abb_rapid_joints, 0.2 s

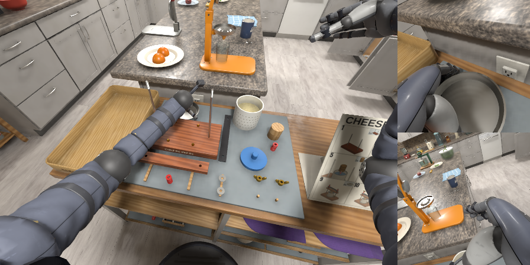R joints 55 33 1 112 47 -99 73, 586 -272 440, 44 69 -58, 85 -53 0, 96, tips 15 -12 123, 21 106 124, 4 106 125, -13 107 122, -28 104 102. L joints 50 5 -45 58 1 -70 91, 732 90 27, 27 -26 -93, -71 -71 -1, 96, tips 17 25 116, 21 -120 117, 4 -118 119, -12 -115 117, -28 -107 101. Torso joints 692. Base. Head 2 51. Camera 126 3 599, 63 2 -77, 4 -100 0
T_ROB_R: MoveAbsJ [54.7,33.2,1.1,111.9,47.1,-98.9,73.5], vmax, fine, tool0;
T_ROB_R: g_MoveTo 96.0;
T_ROB_R: Set_thumb [14.9,-12.1,123.1];
T_ROB_R: Set_index [21.1,105.7,124.2];
T_ROB_R: Set_middle [4.0,106.3,125.3];
T_ROB_R: Set_ring [-12.5,106.7,121.6];
T_ROB_R: Set_little [-28.1,104.4,102.2];
T_ROB_L: MoveAbsJ [50.1,5.0,-45.4,57.9,1.0,-69.6,91.3], vmax, fine, tool0;
T_ROB_L: g_MoveTo 96.0;
T_ROB_L: Set_thumb [17.1,25.1,116.0];
T_ROB_L: Set_index [21.4,-119.9,116.6];
T_ROB_L: Set_middle [3.9,-117.8,118.6];
T_ROB_L: Set_ring [-12.1,-115.2,117.4];
T_ROB_L: Set_little [-28.0,-106.7,100.6];
Set_torso [692.4];
Set_base [0.0,0.0,0.0];
Set_head [2.2,50.6];

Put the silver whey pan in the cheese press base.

T_ROB_R: MoveAbsJ [54.8,33.3,1.1,111.9,47.1,-98.9,73.5], vmax, fine, tool0;
T_ROB_R: Set_thumb [14.9,-12.0,123.1];
T_ROB_L: MoveAbsJ [50.4,5.4,-44.8,59.7,1.7,-71.4,90.4], vmax, fine, tool0;
T_ROB_L: Set_thumb [14.4,22.2,116.2];
T_ROB_L: Set_index [20.4,-110.9,120.6];
T_ROB_L: Set_middle [3.9,-112.9,120.6];
T_ROB_L: Set_ring [-12.2,-111.6,119.2];
T_ROB_L: Set_little [-28.6,-108.5,98.9];
Set_head [2.3,50.6];
